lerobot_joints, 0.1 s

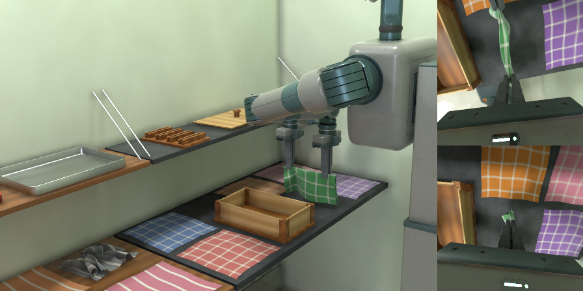R joints 72 47 -94 107 -107 78 -113, 554 -255 147, 0 0 -100, -7 -100 0, 3. L joints 72 -17 -102 89 72 -83 104, 381 -243 147, 0 0 -100, -7 -100 0, 9. Torso joints 814. Base. Camera -551 1476 816, 63 -73 -27, -77 -64 -4
{"right_j1.pos": 71.8, "right_j2.pos": 46.8, "right_j3.pos": -93.5, "right_j4.pos": 107.2, "right_j5.pos": -107.5, "right_j6.pos": 77.8, "right_j7.pos": -113.1, "right_grip.pos": 2, "left_j1.pos": 71.7, "left_j2.pos": -16.6, "left_j3.pos": -102.0, "left_j4.pos": 88.5, "left_j5.pos": 72.2, "left_j6.pos": -83.2, "left_j7.pos": 103.8, "left_grip.pos": 7, "t1.pos": 814.2, "forward.pos": 0.0, "left.pos": 0.0, "turn_left.pos": 0.0}

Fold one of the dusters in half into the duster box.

{"right_j1.pos": 74.5, "right_j2.pos": 46.0, "right_j3.pos": -92.2, "right_j4.pos": 108.8, "right_j5.pos": -104.8, "right_j6.pos": 80.9, "right_j7.pos": -111.7, "right_grip.pos": 2, "left_j1.pos": 74.4, "left_j2.pos": -15.1, "left_j3.pos": -99.2, "left_j4.pos": 92.2, "left_j5.pos": 74.5, "left_j6.pos": -85.7, "left_j7.pos": 105.1, "left_grip.pos": 3, "t1.pos": 814.2, "forward.pos": 0.0, "left.pos": -0.1, "turn_left.pos": 0.0}
